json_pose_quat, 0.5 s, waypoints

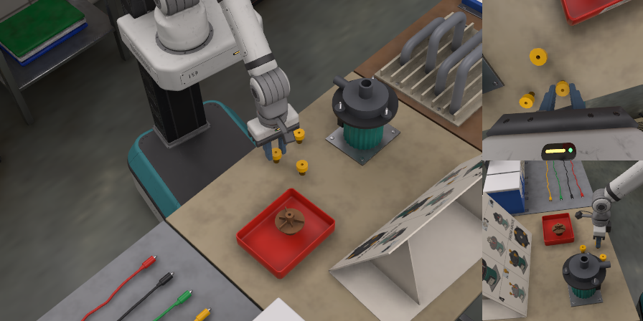R 583 -38 36, 0 0 -100, -8 -100 0, 26. Camera 1514 -575 1368, -56 27 -78, 53 84 -9
{"arm": {"position": [0.583, -0.038, 0.036], "rotation": [0.000, -0.999, 0.038, 0.001], "gripper": 0.026}}

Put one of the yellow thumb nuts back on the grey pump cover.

{"arm": {"position": [0.590, -0.018, 0.094], "rotation": [0.000, -0.950, -0.313, 0.001], "gripper": 0.015}}
